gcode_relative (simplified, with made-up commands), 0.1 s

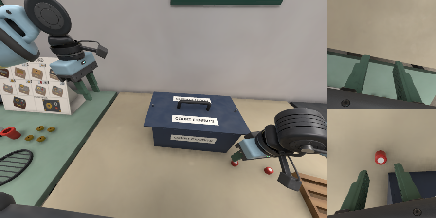R 395 -252 913, 16 3 -99, -21 98 0, 40. L 497 293 1081, 0 0 -100, -100 1 0, 38. Base. Head 6 43. Camera 201 8 1304, 73 7 -68, 10 -100 0

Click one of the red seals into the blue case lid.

T1 G91 G1 X0.0 Y0.0 Z-11.5
